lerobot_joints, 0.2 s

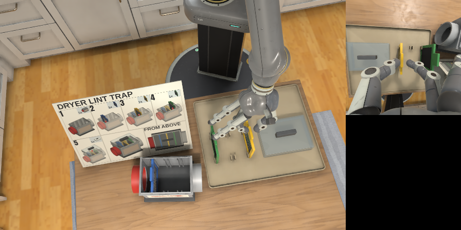R joints -22 18 12 129 -44 23 126, 482 228 167, 33 4 -94, 40 -91 11, 15, tips 0 -20 176, 30 125 157, 0 18 178, -30 124 157. Torso joints 767. Camera 854 179 1139, -33 -20 -92, -30 95 -10
{"j1.pos": -21.8, "j2.pos": 18.2, "j3.pos": 11.9, "j4.pos": 128.8, "j5.pos": -43.6, "j6.pos": 23.0, "j7.pos": 125.9, "grip.pos": 10, "thumb_x.pos": 0.0, "thumb_y.pos": -20.4, "thumb_z.pos": 175.9, "index_x.pos": 30.3, "index_y.pos": 124.9, "index_z.pos": 156.8, "middle_x.pos": 0.0, "middle_y.pos": 17.8, "middle_z.pos": 177.9, "ring_x.pos": -30.3, "ring_y.pos": 124.3, "ring_z.pos": 157.1, "t1.pos": 766.7}

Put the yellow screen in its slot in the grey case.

{"j1.pos": -24.6, "j2.pos": 20.7, "j3.pos": 8.8, "j4.pos": 128.9, "j5.pos": -46.8, "j6.pos": 20.1, "j7.pos": 131.1, "grip.pos": 11, "thumb_x.pos": 0.0, "thumb_y.pos": -21.6, "thumb_z.pos": 175.9, "index_x.pos": 30.3, "index_y.pos": 124.5, "index_z.pos": 157.1, "middle_x.pos": 0.0, "middle_y.pos": 18.5, "middle_z.pos": 177.8, "ring_x.pos": -30.3, "ring_y.pos": 123.9, "ring_z.pos": 157.7, "t1.pos": 766.7}
